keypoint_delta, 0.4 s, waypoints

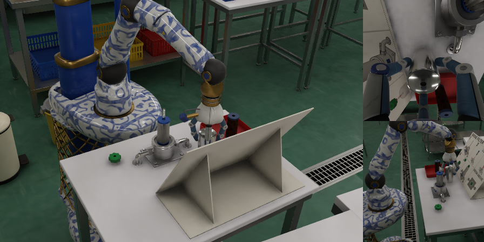R 116 817 1087, 0 100 1, 7 -1 100, 55, tips 0 -36 146, 31 18 146, -31 18 146. Camera 887, 2 56 83, 100 -4 0

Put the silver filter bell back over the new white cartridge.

R500500500501499519499500480t500530487i463479479m537478478
